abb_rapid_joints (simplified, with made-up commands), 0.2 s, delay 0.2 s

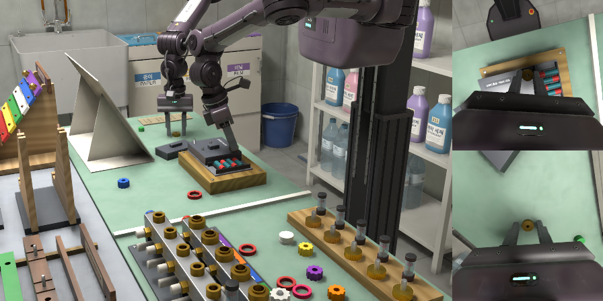R joints 92 56 -124 98 -58 -3 -117, 445 -316 14, 0 0 -100, 92 -38 0, 37. L joints 97 4 -119 84 -72 27 149, 399 22 83, -33 10 -94, 31 95 0, 23. Torso joints 756. Base. Camera 982 1291 613, -38 -85 -37, -91 40 0
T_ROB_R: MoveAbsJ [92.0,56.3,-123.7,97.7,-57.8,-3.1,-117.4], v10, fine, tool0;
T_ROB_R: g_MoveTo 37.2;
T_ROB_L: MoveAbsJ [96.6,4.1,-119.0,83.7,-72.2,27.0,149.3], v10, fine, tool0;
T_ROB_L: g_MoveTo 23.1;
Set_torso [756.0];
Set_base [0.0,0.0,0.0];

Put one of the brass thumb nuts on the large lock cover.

T_ROB_R: MoveAbsJ [92.0,56.4,-123.7,97.8,-57.8,-3.0,-117.4], v10, fine, tool0;
T_ROB_R: g_MoveTo 16.9;
T_ROB_L: MoveAbsJ [96.6,4.2,-118.9,83.8,-72.3,27.0,149.4], v10, fine, tool0;
T_ROB_L: g_MoveTo 16.7;
